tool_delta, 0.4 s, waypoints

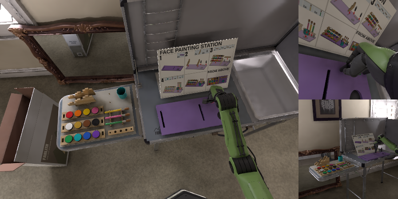R 319 836 378, 0 100 0, 20 0 98, 9, tips 15 29 124, 16 62 125, 6 45 69, -10 42 61. Base. Camera 1691, -2 91 41, 100 2 0

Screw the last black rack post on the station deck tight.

R500500500500500500497t486504500i513498500m500500500r500500500
